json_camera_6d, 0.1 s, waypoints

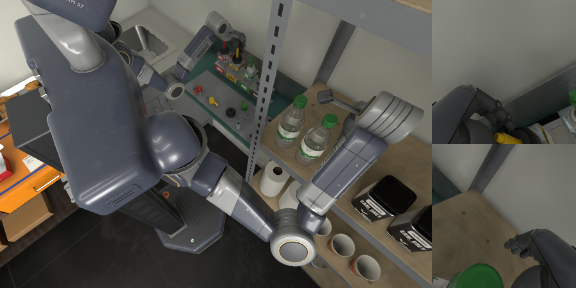R 348 -33 580, 6 49 87, 58 -73 36, 96, tips 15 -12 123, 21 106 124, 4 106 125, -13 107 122, -28 104 102. L 104 -434 1030, 8 46 88, -64 71 -31, 0, tips 9 -53 118, 24 -54 125, 8 -57 128, -10 -41 57, -21 -41 52. Base. Camera 1744, -7 -48 -87
{"right": {"position": [0.348, -0.033, 0.580], "rotation": [-0.810, -0.483, 0.331, 0.583, -0.727, 0.364], "gripper": 0.096, "thumb": [0.015, -0.012, 0.123], "index": [0.021, 0.106, 0.124], "middle": [0.004, 0.106, 0.125], "ring": [-0.013, 0.107, 0.122], "little": [-0.028, 0.104, 0.102]}, "left": {"position": [0.104, -0.434, 1.030], "rotation": [0.766, 0.537, -0.352, -0.637, 0.706, -0.309], "gripper": 0.000, "thumb": [0.009, -0.053, 0.118], "index": [0.024, -0.054, 0.125], "middle": [0.008, -0.057, 0.128], "ring": [-0.010, -0.041, 0.057], "little": [-0.021, -0.041, 0.052]}, "base": [0.000, 0.000, 0.000]}

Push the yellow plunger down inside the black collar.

{"right": {"position": [0.348, -0.031, 0.579], "rotation": [-0.807, -0.488, 0.333, 0.587, -0.724, 0.361], "gripper": 0.096, "thumb": [0.015, -0.012, 0.123], "index": [0.021, 0.106, 0.124], "middle": [0.004, 0.106, 0.125], "ring": [-0.013, 0.107, 0.122], "little": [-0.028, 0.104, 0.102]}, "left": {"position": [0.102, -0.432, 1.029], "rotation": [0.765, 0.538, -0.355, -0.640, 0.699, -0.319], "gripper": 0.000, "thumb": [0.019, -0.068, 0.108], "index": [0.021, -0.040, 0.119], "middle": [0.004, -0.036, 0.116], "ring": [-0.010, -0.042, 0.056], "little": [-0.021, -0.042, 0.051]}, "base": [0.000, 0.000, -0.001]}
